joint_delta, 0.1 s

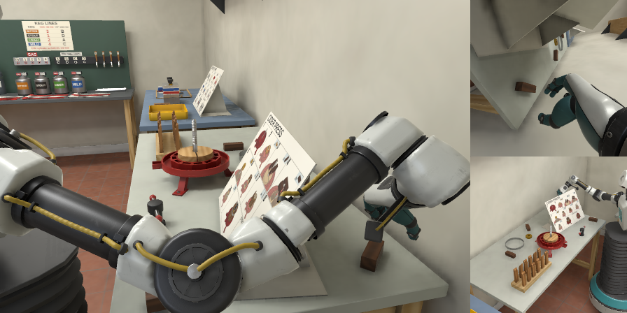R joints 53 62 69 87 -84 -92, 572 -588 130, 56 -20 -81, 38 92 4, 46, tips 15 16 125, 24 77 126, 6 77 125, -10 40 66, -22 39 59. Torso joints 189. Base. Camera -31 -729 454, 70 63 -33, 67 -75 0

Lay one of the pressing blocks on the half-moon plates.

R496528523533512512501t500499500m500500500r500500500l500500500 T476 B500500500
